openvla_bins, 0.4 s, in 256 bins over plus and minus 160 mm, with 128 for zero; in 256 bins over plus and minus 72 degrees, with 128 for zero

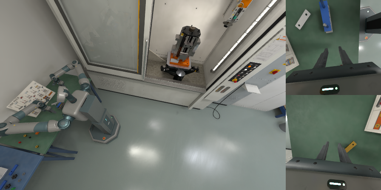R -1232 -110 1617, -6 52 85, -98 -19 5, 39. L -1219 233 1396, -6 52 85, 98 19 -5, 46. Base. Camera 1460, 5 -52 -85

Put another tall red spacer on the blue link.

128 128 128 128 128 128 77 128 194 107 128 128 128 73 128 128 128
